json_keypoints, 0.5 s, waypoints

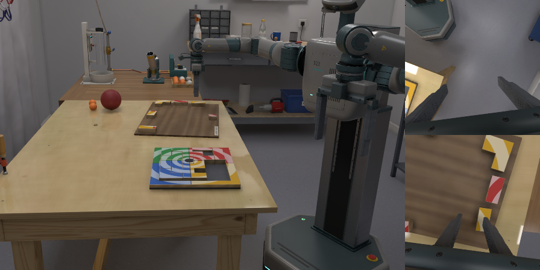R 208 -788 90, 0 1 -100, -54 -84 -1, 53. L 603 425 259, 0 0 -100, 0 100 0, 128. Base. Camera 1484 1032 620, -56 -76 -33, -81 58 2
{"right": {"points": [208.1, -789.4, 209.8, 227.6, -757.5, 90.1, 188.5, -819.0, 89.5]}, "left": {"points": [602.7, 425.1, 379.4, 602.4, 499.1, 259.4, 602.6, 351.1, 259.3]}, "base": [0.0, 0.0, 0.000]}

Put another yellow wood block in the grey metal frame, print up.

{"right": {"points": [187.9, -821.2, 191.3, 206.8, -790.1, 71.2, 167.6, -851.6, 71.3]}, "left": {"points": [602.7, 425.1, 379.1, 602.5, 499.1, 259.1, 602.6, 351.1, 259.0]}}
